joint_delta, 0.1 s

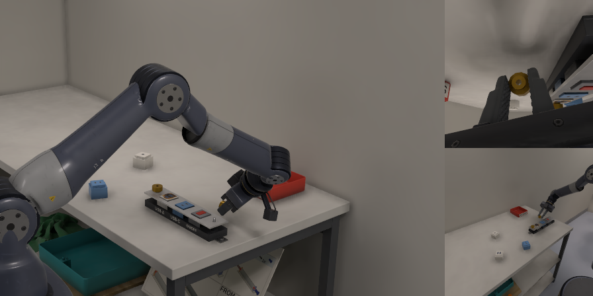R joints 6 63 57 47 74 46, 638 101 38, -3 71 -71, -95 -25 -21, 24. Torso joints 465. Base. Camera -328 -1209 772, 55 76 -34, 82 -58 3

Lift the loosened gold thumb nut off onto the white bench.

R503503509507486626476 B500500500
